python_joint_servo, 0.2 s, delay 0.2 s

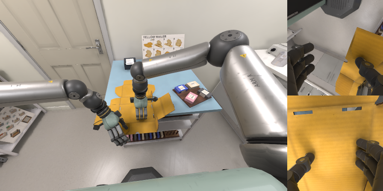R joints 107 12 -114 101 -67 14 -2, 486 -27 20, -1 0 -100, -100 0 1, 79, tips 0 -49 145, 23 47 146, 0 48 147, -23 48 147. L joints 101 47 -112 126 -49 26 -2, 340 69 45, -35 -49 -80, 92 -1 -40, 78, tips 0 48 145, 23 -47 147, 0 -48 146, -23 -48 147. Torso joints 684. Base. Head -6 47. Camera 131 -7 550, 68 -7 -73, -10 -99 0
right.servo_j([1.874, 0.214, -1.993, 1.759, -1.169, 0.236, -0.040])
right.gripper.move(0.079)
right.move_thumb(0.000, -0.049, 0.145)
right.move_index(0.023, 0.047, 0.146)
right.move_middle(0.000, 0.048, 0.147)
right.move_ring(-0.023, 0.048, 0.147)
left.servo_j([1.769, 0.826, -1.957, 2.192, -0.848, 0.448, -0.040])
left.gripper.move(0.078)
left.move_thumb(0.000, 0.048, 0.145)
left.move_index(0.023, -0.047, 0.147)
left.move_middle(0.000, -0.048, 0.146)
left.move_ring(-0.023, -0.048, 0.147)
torso.move(0.684)
base.move(0.000, 0.000, 0.000)
head.move(-0.101, 0.819)

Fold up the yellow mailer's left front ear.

right.servo_j([1.860, 0.206, -2.005, 1.759, -1.161, 0.212, -0.034])
right.gripper.move(0.080)
right.move_thumb(0.000, -0.051, 0.145)
right.move_index(0.023, 0.048, 0.146)
right.move_middle(0.000, 0.047, 0.147)
right.move_ring(-0.023, 0.046, 0.147)
left.servo_j([1.857, 0.666, -1.918, 2.248, -0.945, 0.287, 0.083])
left.gripper.move(0.080)
left.move_thumb(0.000, 0.049, 0.145)
left.move_index(0.023, -0.048, 0.146)
left.move_middle(0.000, -0.048, 0.147)
torso.move(0.683)
